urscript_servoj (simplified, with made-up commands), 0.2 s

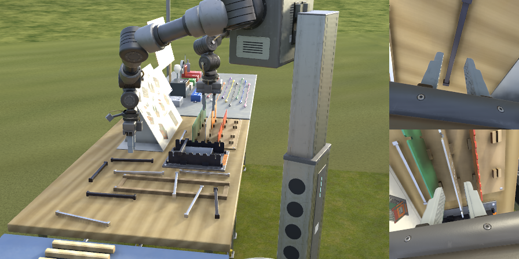R joints 75 32 -109 110 -69 -21 56, 414 -221 150, 0 0 -100, -94 -35 0, 32. L joints 73 12 -125 63 -49 0 -6, 549 185 55, 0 1 -100, 46 -89 0, 34. Torso joints 919. Base. Camera -553 1608 708, 47 -83 -31, -87 -50 1
right: servoj([1.3052, 0.5623, -1.8982, 1.9246, -1.2033, -0.3683, 0.9753])
right: rq_move(181)
left: servoj([1.2777, 0.2030, -2.1791, 1.1040, -0.8544, 0.0082, -0.0999])
left: rq_move(176)
set_torso([0.919])
set_base([0.000, 0.000, 0.0000])

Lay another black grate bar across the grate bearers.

left: servoj([1.2682, 0.1971, -2.1815, 1.0869, -0.8488, 0.0109, -0.1048])
